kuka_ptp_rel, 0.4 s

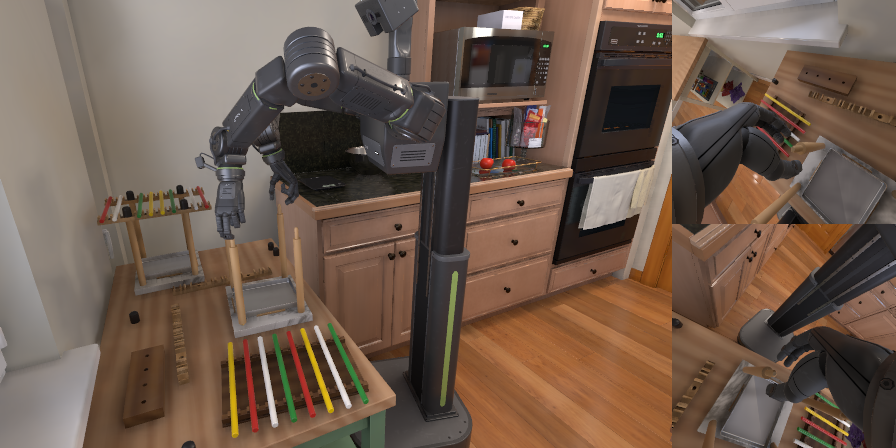R joints 106 19 -116 107 117 -70 -107, 399 -39 294, 34 2 -94, -94 -5 -34, 34, tips 13 16 105, 20 63 105, 5 62 105, -8 34 55, -18 33 50. L joints 117 28 -138 97 100 -68 138, 525 190 295, -6 -34 -94, -16 -93 34, 35, tips 13 -15 104, 20 -63 105, 5 -63 105, -8 -34 56, -18 -33 50. Torso joints 840. Base. Camera 416 1066 614, -16 -92 -35, -98 17 -2

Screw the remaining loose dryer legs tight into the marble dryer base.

R: PTP_REL {A1 -4.35, A2 -1.29, A3 -2.73, A4 -1.95, A5 -3.93, A6 3.34, A7 -0.29}
R: GRIP(24.3)
R: SET_thumb({thumb_x 0.1, thumb_y 2.7, thumb_z -0.7})
R: SET_index({index_x -0.1, index_y -2.1, index_z -0.1})
R: SET_middle({middle_x 0.0, middle_y -2.2, middle_z -0.1})
R: SET_little({little_x -0.2, little_y -1.1, little_z 0.1})
L: PTP_REL {A1 -6.92, A2 0.44, A3 2.17, A4 -1.69, A5 -5.58, A6 0.88, A7 2.55}
L: GRIP(23.2)
L: SET_thumb({thumb_x 0.6, thumb_y -7.7, thumb_z -1.0})
L: SET_index({index_x -0.6, index_y 4.7, index_z -0.6})
L: SET_middle({middle_x 0.0, middle_y 4.5, middle_z -0.8})
L: SET_little({little_x -0.1, little_y 0.0, little_z -1.1})
